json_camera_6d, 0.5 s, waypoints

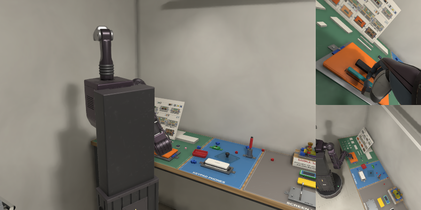R -10 293 1644, 0 96 27, 62 -21 76, 1, tips 15 28 91, 16 45 92, 6 38 53, -8 35 47, -18 35 43. Base. Camera 754, 1 -96 -27
{"arm": {"position": [-0.010, 0.293, 1.644], "rotation": [-0.788, -0.167, 0.592, 0.615, -0.209, 0.760], "gripper": 0.001, "thumb": [0.015, 0.028, 0.091], "index": [0.016, 0.045, 0.092], "middle": [0.006, 0.038, 0.053], "ring": [-0.008, 0.035, 0.047], "little": [-0.018, 0.035, 0.043]}, "base": [0.000, 0.000, 0.000]}

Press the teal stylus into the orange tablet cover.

{"arm": {"position": [-0.011, 0.298, 1.646], "rotation": [-0.790, -0.168, 0.589, 0.613, -0.208, 0.762], "gripper": 0.000, "thumb": [0.015, 0.033, 0.088], "index": [0.017, 0.039, 0.088], "middle": [0.006, 0.038, 0.053], "ring": [-0.008, 0.035, 0.047], "little": [-0.018, 0.034, 0.044]}, "base": [0.000, 0.000, 0.000]}
